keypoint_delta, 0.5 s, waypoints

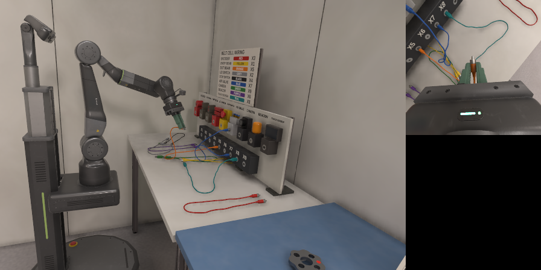R -87 286 1254, 46 86 -22, -43 0 -90, 12. Base. Camera 1328, 2 25 97, 100 -7 0

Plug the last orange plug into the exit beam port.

R477483650495500546523500564 B500500500
